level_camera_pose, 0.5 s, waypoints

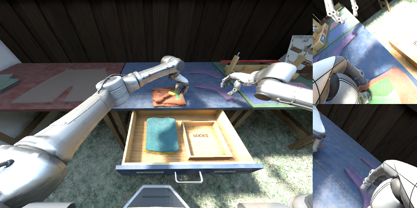R 420 384 503, -4 98 21, -16 -21 96, 44, tips 14 21 134, 24 80 135, 6 81 135, -11 81 131. L 162 468 566, -8 100 0, -100 -8 -5, 0, tips 19 -50 131, 27 -61 136, 7 -60 134, -11 -54 132. Base. Head 0 45. Camera 1302, 0 71 70, 100 0 0
R605596376496598521484479596044t500500500i500500500m500500500r500500500 L541617391492600500400492495000t500500500i500500500m500500500r500500500 B500500500 E500500

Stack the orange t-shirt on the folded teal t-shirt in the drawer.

R605596376496598520484479596043 L538617368495600502415495553000t504470482i493524488m499511495 E499500
